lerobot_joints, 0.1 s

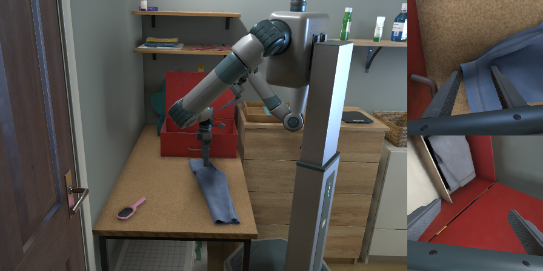R joints -2 -6 -23 141 -17 -93 -83, 508 -101 1082, 74 6 -67, 67 6 74, 128. L joints 40 26 -86 98 45 -84 -62, 421 107 795, -6 6 -100, -68 73 9, 59. Torso joints 928. Base. Camera -532 1492 1548, 54 -77 -34, -81 -58 2
{"right_j1.pos": -2.0, "right_j2.pos": -5.6, "right_j3.pos": -22.6, "right_j4.pos": 140.5, "right_j5.pos": -17.3, "right_j6.pos": -93.1, "right_j7.pos": -83.3, "right_grip.pos": 100, "left_j1.pos": 40.3, "left_j2.pos": 26.3, "left_j3.pos": -86.0, "left_j4.pos": 98.4, "left_j5.pos": 45.2, "left_j6.pos": -83.6, "left_j7.pos": -62.4, "left_grip.pos": 46, "t1.pos": 928.4, "forward.pos": 0.0, "left.pos": 0.0, "turn_left.pos": 0.0}

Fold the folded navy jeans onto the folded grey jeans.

{"right_j1.pos": -1.9, "right_j2.pos": -5.6, "right_j3.pos": -22.6, "right_j4.pos": 140.4, "right_j5.pos": -17.2, "right_j6.pos": -93.1, "right_j7.pos": -83.3, "right_grip.pos": 100, "left_j1.pos": 40.3, "left_j2.pos": 26.1, "left_j3.pos": -86.0, "left_j4.pos": 97.7, "left_j5.pos": 45.4, "left_j6.pos": -83.4, "left_j7.pos": -62.8, "left_grip.pos": 46, "t1.pos": 928.0, "forward.pos": 0.0, "left.pos": 0.0, "turn_left.pos": 0.0}
